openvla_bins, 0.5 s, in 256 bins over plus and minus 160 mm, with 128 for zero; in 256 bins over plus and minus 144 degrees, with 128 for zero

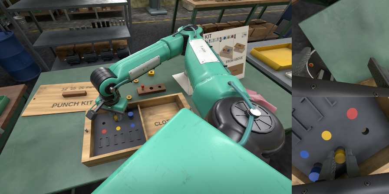R -128 90 548, 0 66 75, -96 -21 19, 19. L -469 141 339, 0 66 75, 39 -69 61, 110. Base. Head -44 49. Camera 1327, 0 -66 -75

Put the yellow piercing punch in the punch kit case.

128 128 128 128 128 128 67 128 128 128 128 128 128 255 128 128 128 128 128
